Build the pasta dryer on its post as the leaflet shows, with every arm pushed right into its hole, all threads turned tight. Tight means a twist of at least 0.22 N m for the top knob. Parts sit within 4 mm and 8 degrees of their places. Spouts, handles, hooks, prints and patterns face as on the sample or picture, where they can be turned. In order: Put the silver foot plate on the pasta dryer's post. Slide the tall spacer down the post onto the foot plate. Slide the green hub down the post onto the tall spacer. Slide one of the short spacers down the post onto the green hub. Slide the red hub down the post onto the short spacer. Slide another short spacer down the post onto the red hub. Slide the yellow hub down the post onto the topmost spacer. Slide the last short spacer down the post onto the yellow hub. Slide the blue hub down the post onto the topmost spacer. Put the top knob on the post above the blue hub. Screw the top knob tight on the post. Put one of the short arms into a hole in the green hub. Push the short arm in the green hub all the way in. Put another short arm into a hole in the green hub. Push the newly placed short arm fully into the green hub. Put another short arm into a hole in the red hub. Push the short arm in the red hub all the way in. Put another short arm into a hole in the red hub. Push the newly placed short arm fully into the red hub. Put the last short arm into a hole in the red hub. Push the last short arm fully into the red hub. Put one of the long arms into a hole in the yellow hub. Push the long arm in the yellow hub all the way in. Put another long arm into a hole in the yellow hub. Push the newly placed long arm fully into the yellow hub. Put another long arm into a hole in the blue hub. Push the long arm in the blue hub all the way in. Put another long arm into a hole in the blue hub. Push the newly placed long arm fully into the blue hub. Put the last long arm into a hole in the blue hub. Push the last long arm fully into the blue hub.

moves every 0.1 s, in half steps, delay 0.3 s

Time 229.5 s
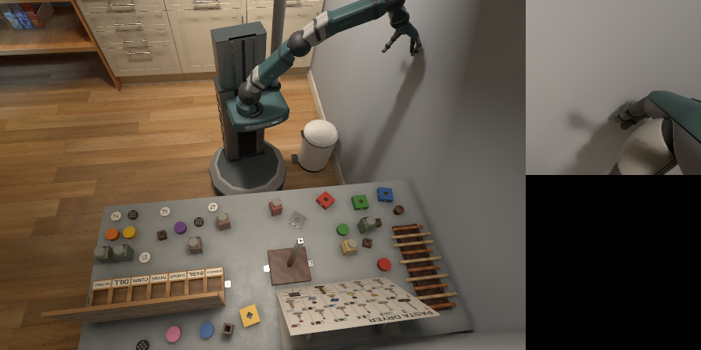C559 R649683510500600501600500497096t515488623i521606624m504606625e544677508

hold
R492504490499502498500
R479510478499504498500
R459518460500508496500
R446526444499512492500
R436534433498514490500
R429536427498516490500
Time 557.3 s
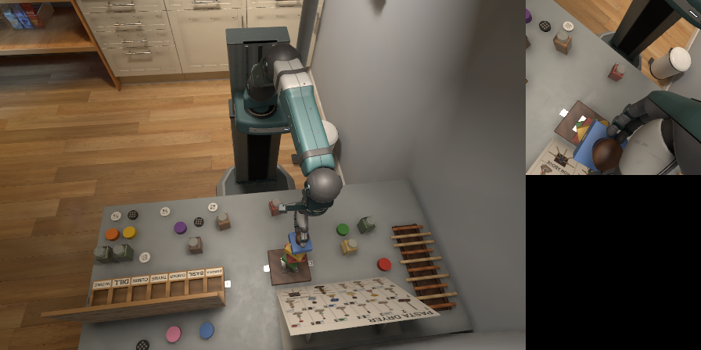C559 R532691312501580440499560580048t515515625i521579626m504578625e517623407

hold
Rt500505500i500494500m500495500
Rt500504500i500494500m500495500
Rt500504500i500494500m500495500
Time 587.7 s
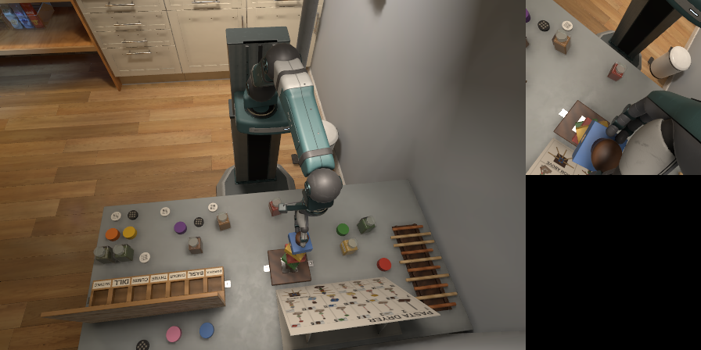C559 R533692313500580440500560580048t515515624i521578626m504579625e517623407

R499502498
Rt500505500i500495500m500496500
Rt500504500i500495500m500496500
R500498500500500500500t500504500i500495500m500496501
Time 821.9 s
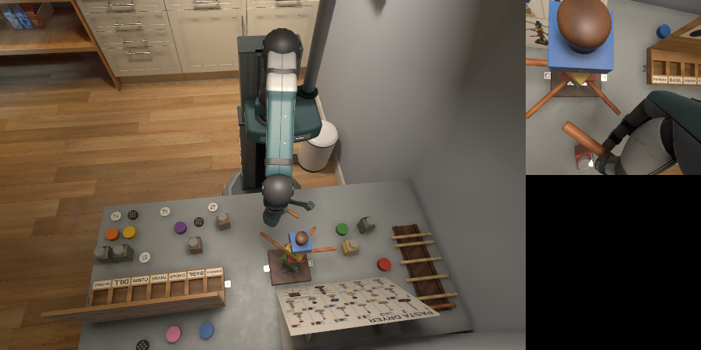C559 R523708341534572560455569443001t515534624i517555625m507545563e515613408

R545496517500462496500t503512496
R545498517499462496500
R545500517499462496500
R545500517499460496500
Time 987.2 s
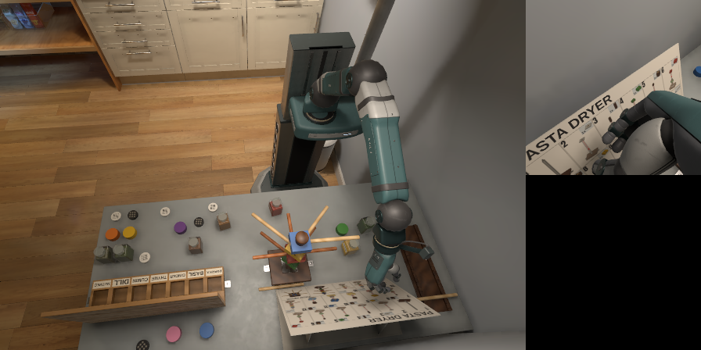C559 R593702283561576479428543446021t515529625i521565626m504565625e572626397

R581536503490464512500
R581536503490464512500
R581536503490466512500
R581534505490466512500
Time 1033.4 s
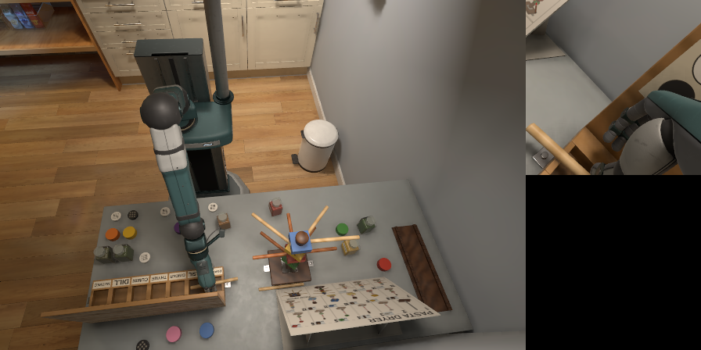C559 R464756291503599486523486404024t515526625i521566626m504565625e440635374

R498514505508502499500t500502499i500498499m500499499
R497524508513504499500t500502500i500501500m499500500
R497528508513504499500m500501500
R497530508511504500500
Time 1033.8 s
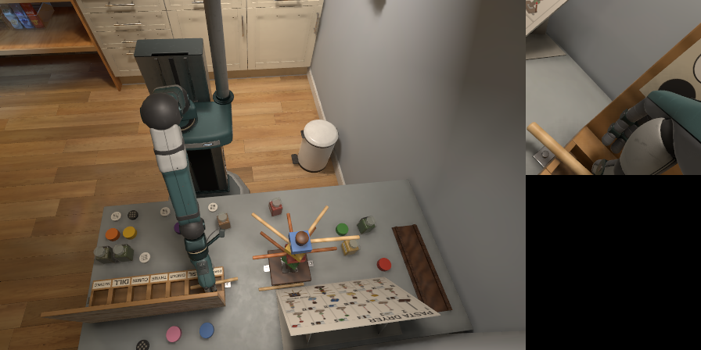C559 R464757292503599487522487403017t515530624i521562625m504563625e440636373

R498530505508502499500
R498528501
R500528500
R500520500500500500500
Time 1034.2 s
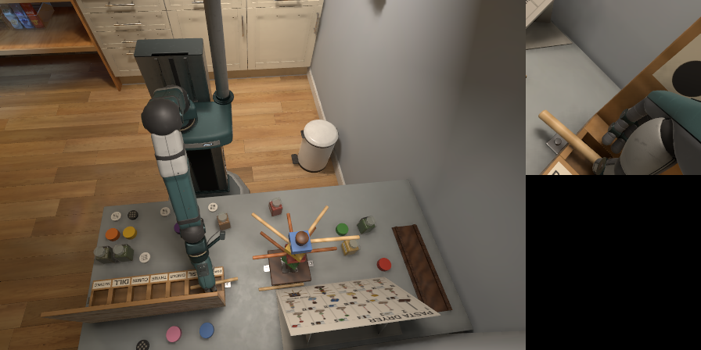C559 R463762293503600495520495402018t515530624i521563625m504563625e441638371

R500510500
hold
hold
hold
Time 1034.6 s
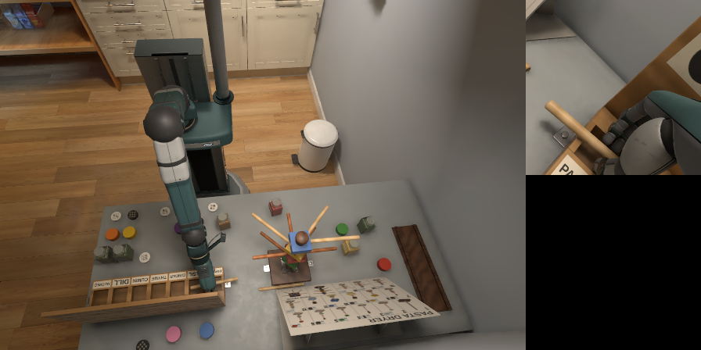C559 R463768294503600497519496402018t515530624i521563625m504563625e441642369

Rt500505500i500495500m500495500
hold
Rt500505500i500494500m500495500
Rt500505500i500494500m500495500
Rt500502500i500498500m500499500
Rt501508497i500495498m500498499
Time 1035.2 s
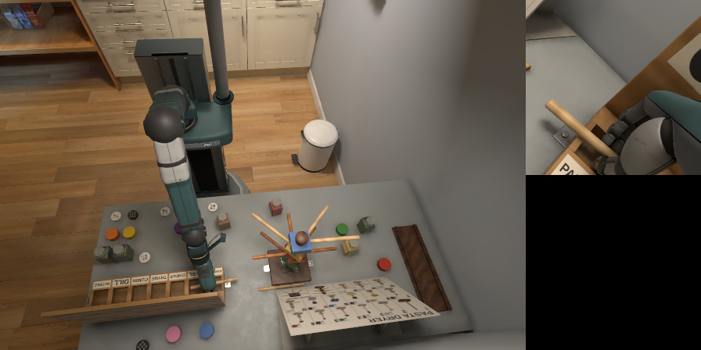C559 R463768294503600497519496402011t515534625i521560626m504560625e441642369

Rt501515494i499491496m500497497
Rt502519492i499489495m500495497
hold
Rt502517494i499488496m500494498
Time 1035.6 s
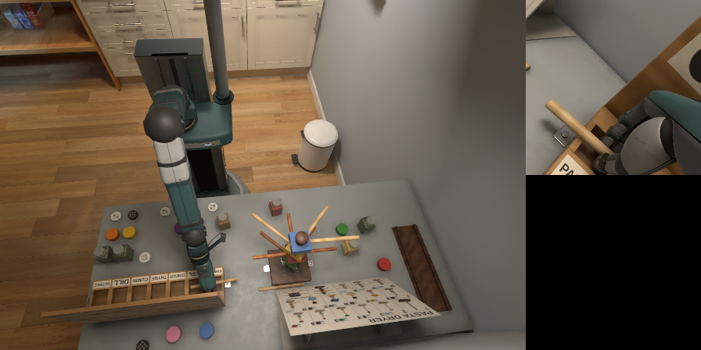C559 R463768294503600497519496402008t515535625i521558626m504558626e441642369

Ri499488495
hold
hold
Rt501509497i500494498m500497499
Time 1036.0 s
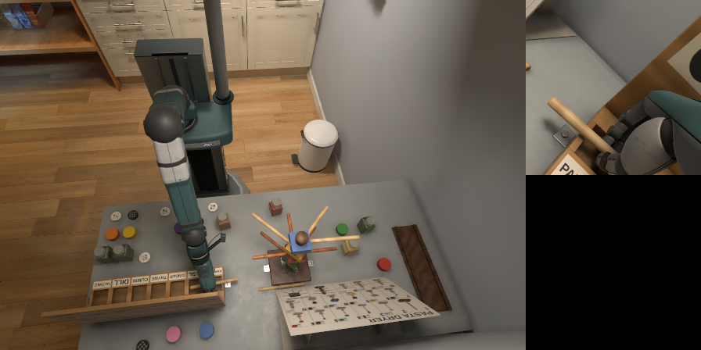C559 R463768294503600497519496402006t515537624i521558625m504558625e441642369

Rt500501500i500500501m500501500
R500498500t500498500i500503500m500503500
Rt500496500i500504500m500504500
Rm500504500
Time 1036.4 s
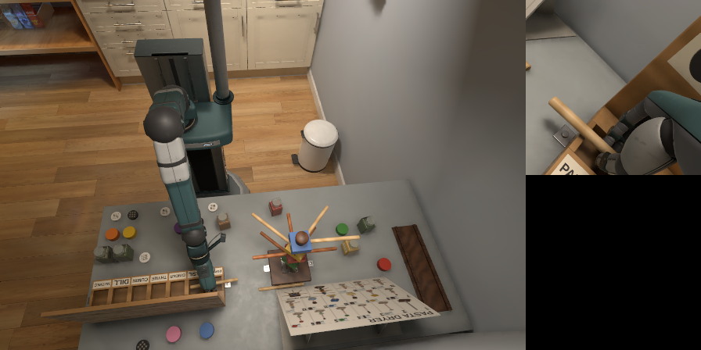C559 R463768294503600497519496402006t515537624i520557625m504558625e441642369

hold
Rt500498500i500502500
hold
R498500501t500498500i501501500
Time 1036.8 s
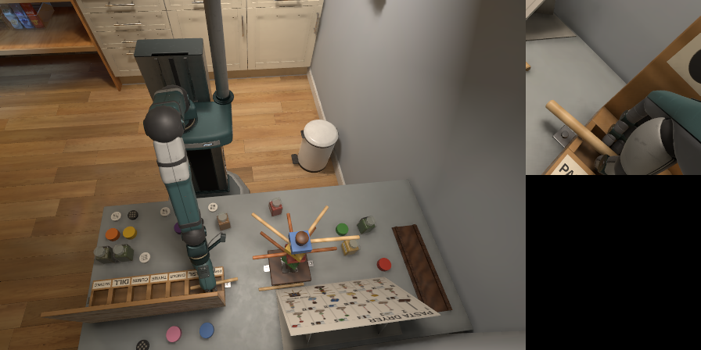C559 R463768294503600497519496402013t515533624i520562625m504562625e441642369

R497500503
R495500504
hold
hold
Rt500499501
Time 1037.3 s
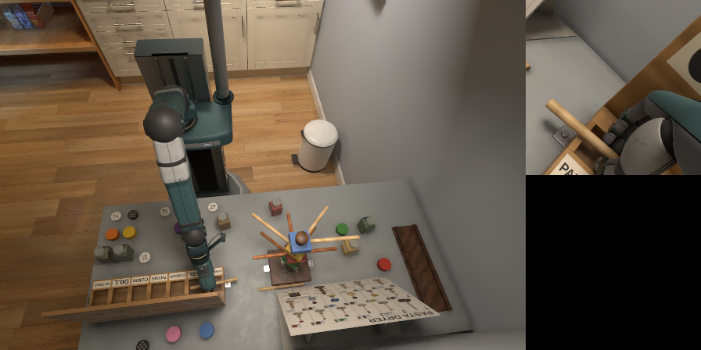C559 R463768294503600497519496402017t515531624i521563626m504563625e441642369

hold
Rt500503501i500494500m500495500
Rt500504500
Rt500505500i500494500m500495500
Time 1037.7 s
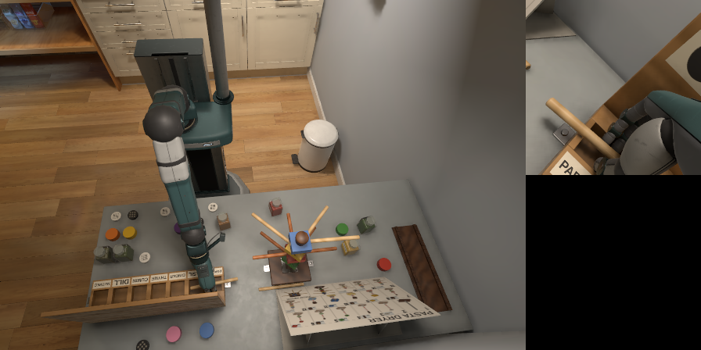C559 R462768294503600497519496402017t515531624i521563626m504563625e441642369

Rt500506500i500494500m500495500
Rt500501500i500499500m500497500
Rt500507498i499494498m500498499
Rt501514495i499491496m501496498
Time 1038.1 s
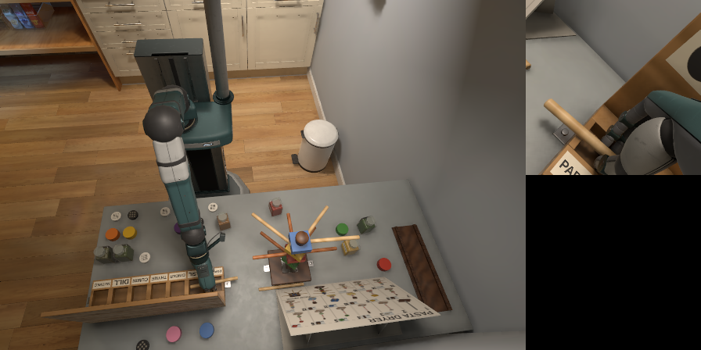C559 R462768294503600497519496402010t515534625i521559626m504559625e441642369

Rt502520492i499487495m501495497
hold
Rt502519493i499486495m500493497
hold
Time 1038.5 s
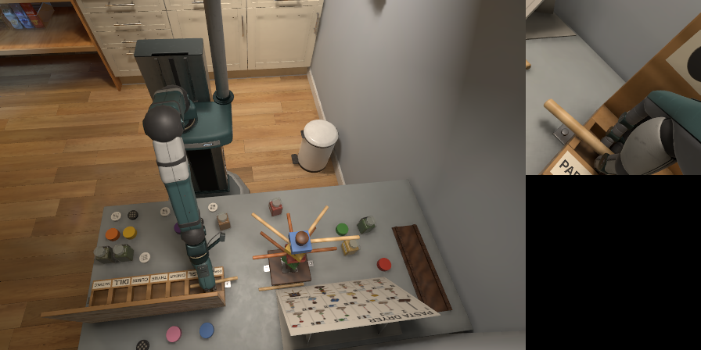C559 R462768294503600497519496402007t515535625i521557626m504557626e441642369

hold
R500480500
R501460502
R507444512503496503500
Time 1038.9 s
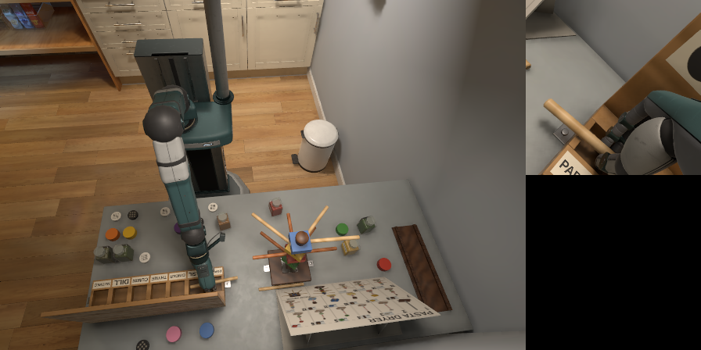C559 R462768294503600497519496402006t515536624i521557626m504557625e441642369

R513440527505490507500
R521434543508484510500
R529430558511478511500
R534424566512476515500
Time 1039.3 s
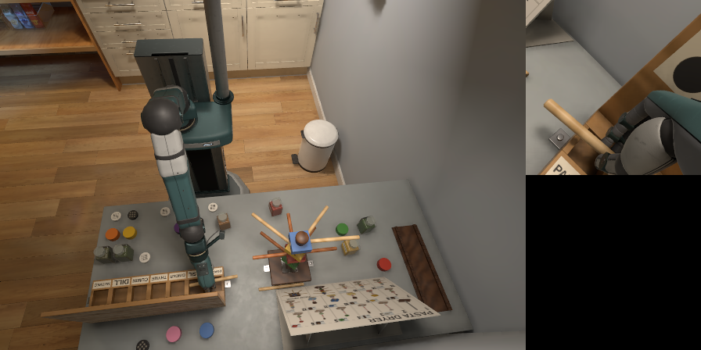C559 R463761295503600497520497402006t515536624i521556626m504557625e440637372

R535422568512472515500
R535420570512472515500
R538420571514472514500
R538422571514470514500
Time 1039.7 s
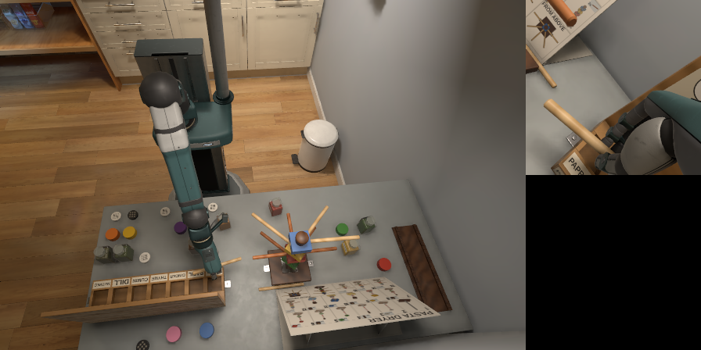C559 R467747306495600503534505406006t515536624i521556626m504557625e441625384

R537422569512468515500
R539424568512468515500
R540426566514468514500
R546436557512468515500
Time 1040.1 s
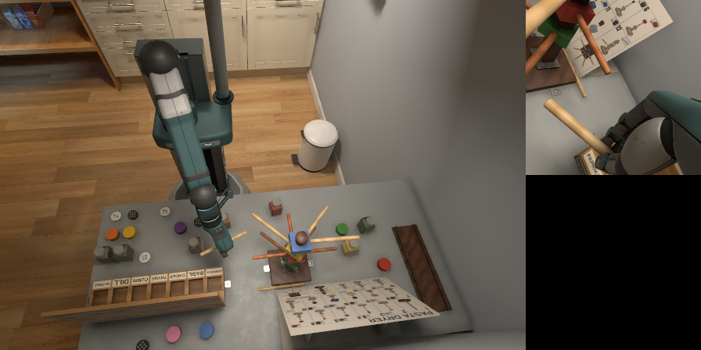C559 R474731320483598509551516415006t515536624i521556626m504557625e440615399

R553446548511466513500
R559456537511466513500
R563464529512466515500
R564472522512466515500
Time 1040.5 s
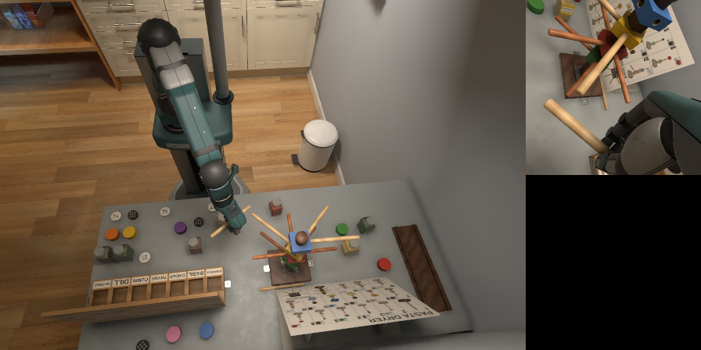C559 R480718332473596511565527429006t515536624i521556626m504557625e439610411

R569478518511466513500
R572484513511466513500
R575488510511466513500
R577492505509466513500
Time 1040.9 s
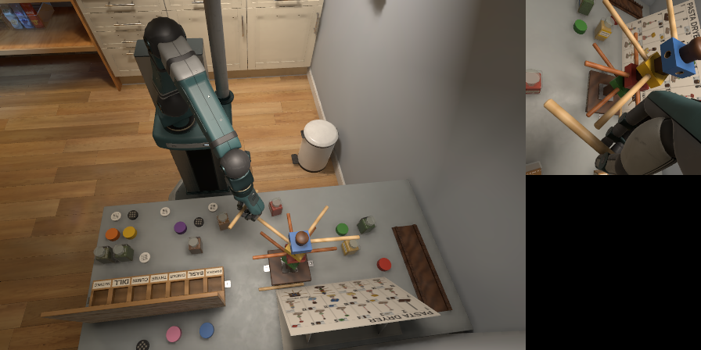C559 R491709339461592510577538448006t515536624i521556626m504557625e444611411

R579492504509466512500
R579492504511468511500
R578492502511468513500
R574494502511470513500
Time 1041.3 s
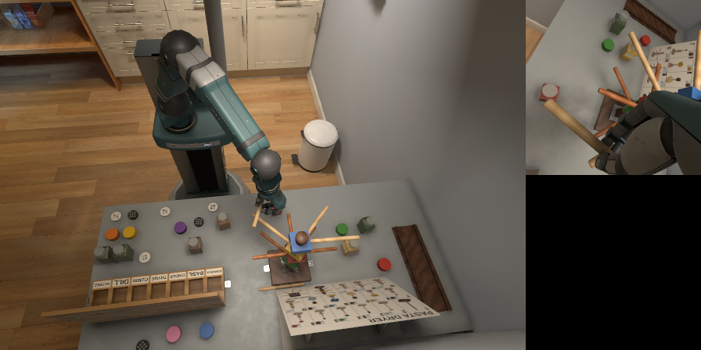C559 R507705341449586506583550474006t515536624i521556626m504557625e453616405

R565496503508472510500
R550496502507478508500
R535496502504486505500
R517498500503494503500
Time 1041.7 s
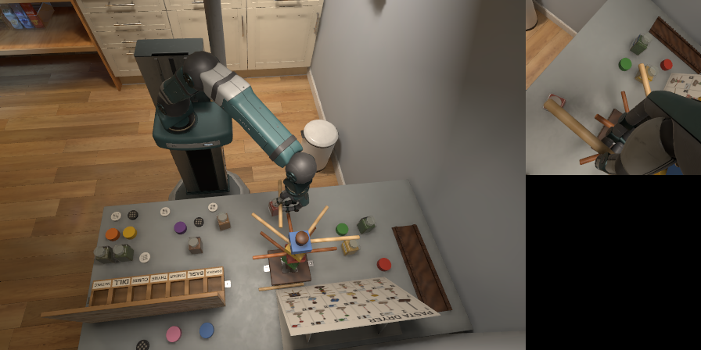C559 R523703342441581500581559498006t515536624i521556626m504557625e466626399

hold
hold
hold
hold
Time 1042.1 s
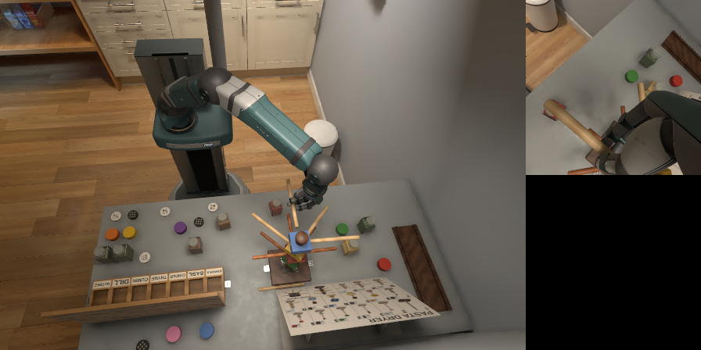C559 R531702342438578496578562509006t515536624i521556626m504557625e474633396

R502498489
R502498478500498500500
R503500473
R500500478
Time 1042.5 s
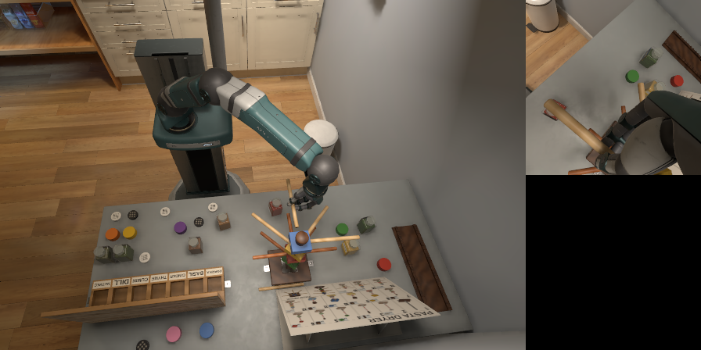C559 R530702342438578496578562509006t515536624i521556626m504557625e474634396

R500498489
hold
hold
hold
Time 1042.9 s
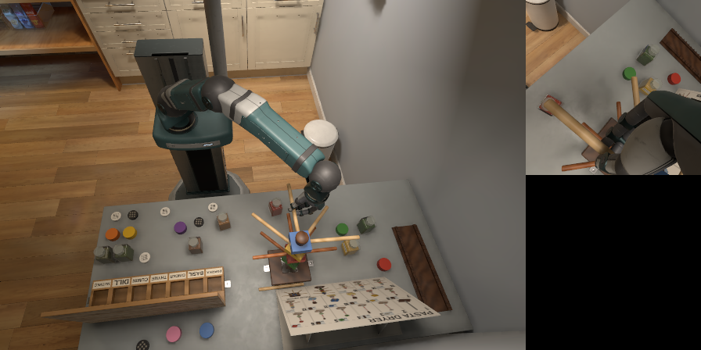C559 R531702337438578496578562510006t515536624i521556626m504557625e475637393

R502500493
R500500489
R501500491
hold
R500500496
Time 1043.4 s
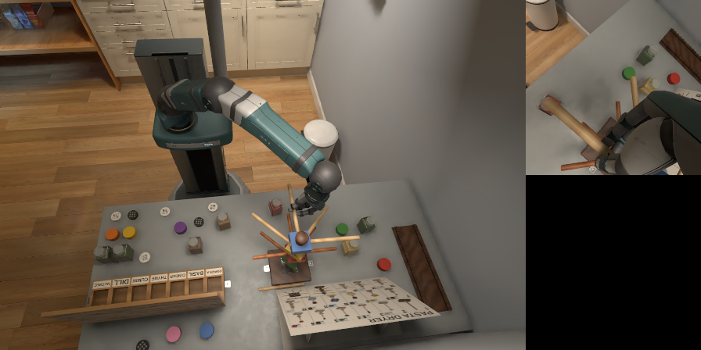C559 R531702337438578495578562510006t516536624i521556626m504557625e475638392

hold
Rt500514496i500490496m500495498
R499500498t500505499i500496499m500498499
R498500501t500499500i500501500m500501500
Rt500497500i499503500m500503500
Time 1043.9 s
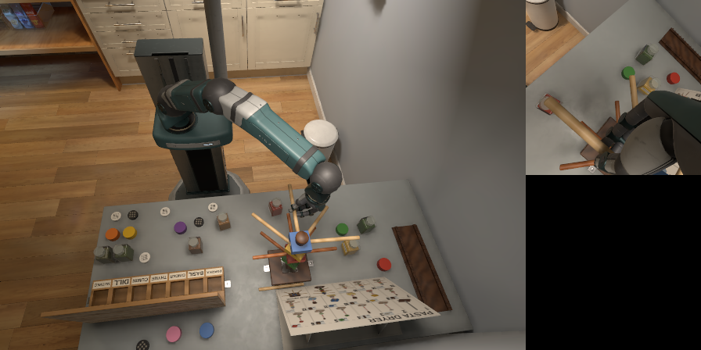C559 R531702336438578495578562510006t516536624i521557626m504557625e476639392

Rt500495500i499505500m500505500
Rt499493499i500508499m500507499
Rt499496500i500506500m500505500
Rt499499500i500503500m500502500
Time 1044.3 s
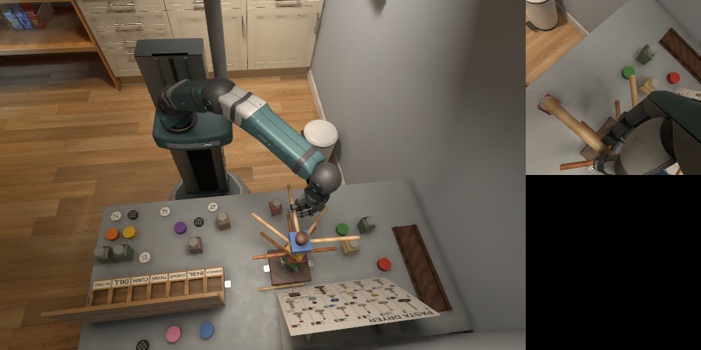C559 R531702336438578495578562510011t516533625i521559626m504559626e476638392

hold
R499498503
R497498520
R495498543499500498500
R492498563
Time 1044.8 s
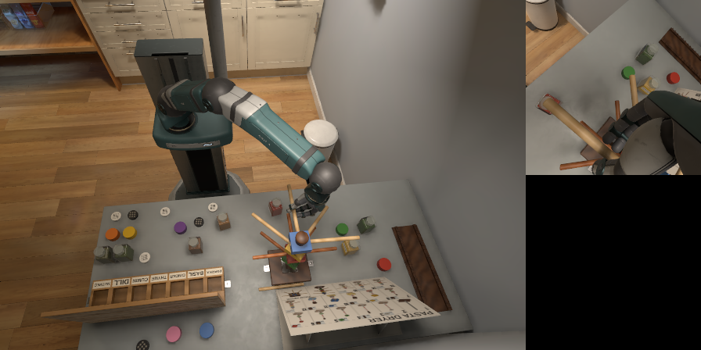C559 R531702336438578495578562510021t515529625i521565626m504564625e476638392

R491496572497500499500
R490496575497500499500
R491496576497500497500
R491498576
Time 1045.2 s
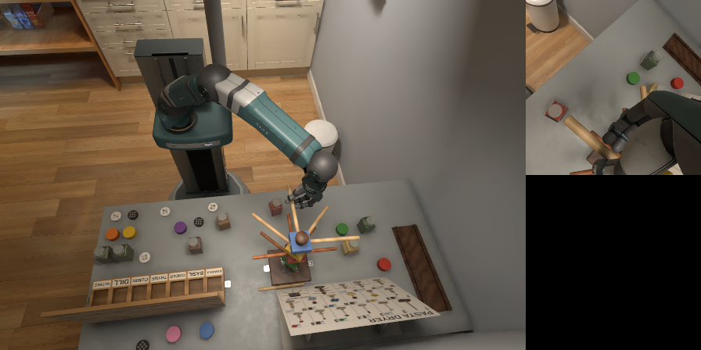C559 R530702346439579495578562510020t515529625i521565626m504564625e473632397

R488496569499500498500
R481494546
R476490522
R475488501500500500500
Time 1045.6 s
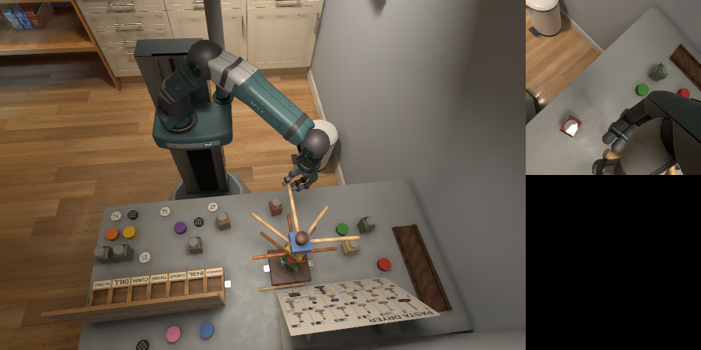C559 R528701361440580493579560509020t515529625i521565626m504564625e467622407

R480490488
R490496480
R500498477
R502500478
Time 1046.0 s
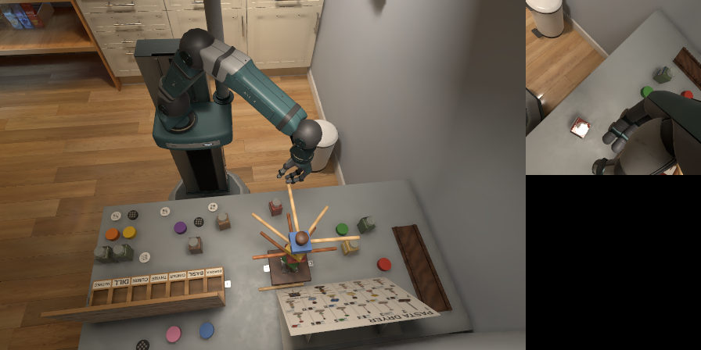C559 R524699365441580493580560509020t515529625i521565626m504564625e462617412

R503500475
R504500471
R505500468
R505500468
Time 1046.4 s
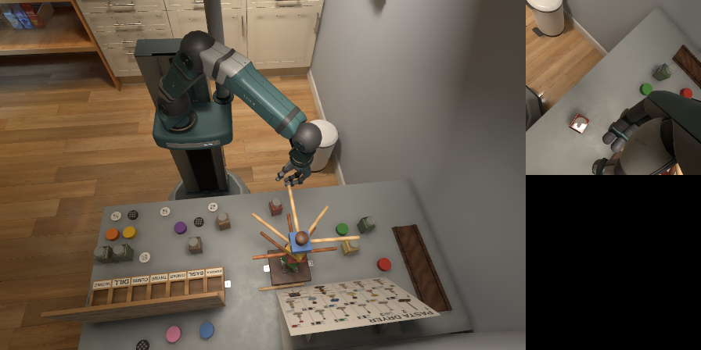C559 R523699362440580493579560509020t515529625i521565626m505564625e463618410

R504500466
R503500464
R503502458i500499499
R504502460m496497499
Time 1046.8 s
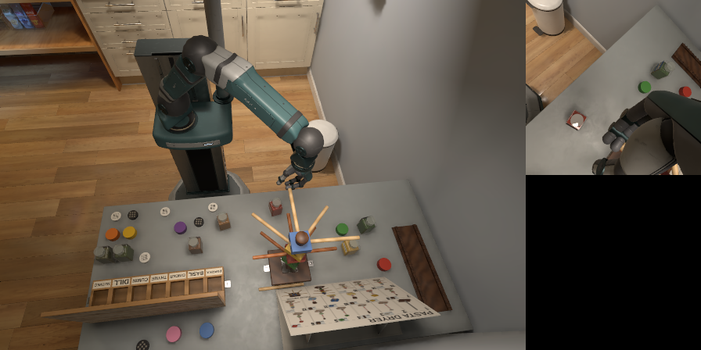C559 R524699359440579493579561510021t515529625i521565626m506565626e464620408

Rm494495498
Rm493492497
R506502466m492490497
Rm492488496
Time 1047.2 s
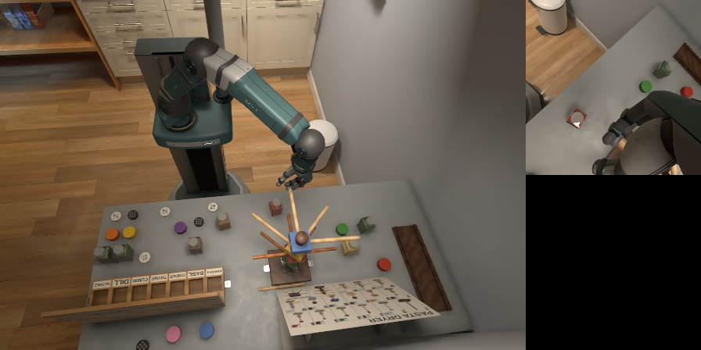C559 R523699357439579493578562511023t515529625i521564625m510571627e465621406

R507504474m492487496
R506506483m492486495
R507506491m494487495
R507506495496504495500
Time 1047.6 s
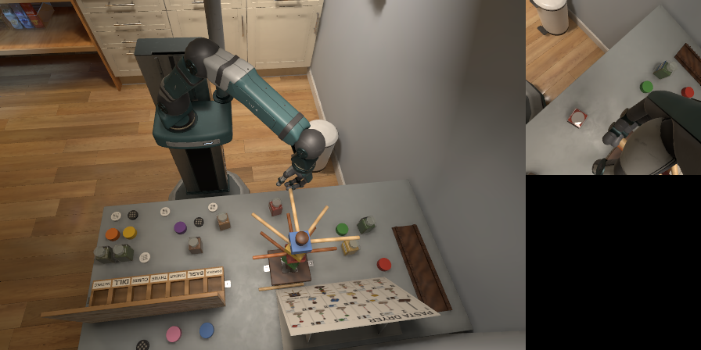C559 R523699358438579493578562512023t515529625i521564625m509570627e465621406

R504506494m497495498
R502502495m497500500
R503500497m497503501
R502498499499502498500m498505502
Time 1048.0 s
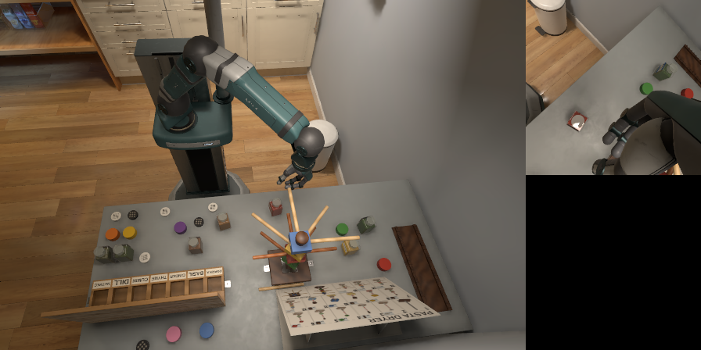C559 R524700359439579492578561511016t515529625i521564625m503557622e465620408

R502496506m498506503
R503488514m499507503
R508472516m499506502
R513458512500498500500m502504501
